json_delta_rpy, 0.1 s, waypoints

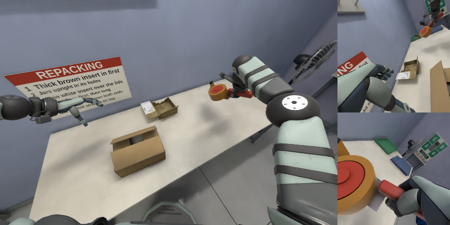R 672 -353 239, 12 7 -99, 51 -86 0, 0, tips 13 34 102, 14 44 103, 4 28 91, -7 21 81. L 452 335 298, 10 -41 -91, -91 32 -25, 81, tips 13 11 103, 18 -90 104, 3 -90 105, -11 -90 103. Base. Head 2 46. Camera 138 1 647, 69 3 -72, 4 -100 0

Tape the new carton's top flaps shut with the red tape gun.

{"right": {"position": {"x": 0.1, "y": 0.4, "z": 2.5}, "rotation": {"roll": 0.3, "pitch": -0.5, "yaw": 0.0}, "thumb": {"thumb_x": 2.7, "thumb_y": 17.4, "thumb_z": -8.2}, "index": {"index_x": 2.2, "index_y": -12.4, "index_z": -5.1}, "middle": {"middle_x": 0.0, "middle_y": -6.0, "middle_z": -7.0}, "ring": {"ring_x": 0.3, "ring_y": -3.9, "ring_z": -4.8}}, "left": {"position": {"x": -1.4, "y": 0.1, "z": 0.6}, "rotation": {"roll": -0.3, "pitch": 0.1, "yaw": 0.0}, "index": {"index_x": 0.0, "index_y": -0.4, "index_z": -0.2}, "middle": {"middle_x": 0.0, "middle_y": 0.5, "middle_z": -0.4}, "ring": {"ring_x": -0.3, "ring_y": 0.3, "ring_z": 0.0}}, "base": {"forward": -29.9, "left": 25.1, "turn_left": 3.7}, "head": {"pan": 0.8, "tilt": 0.4}}
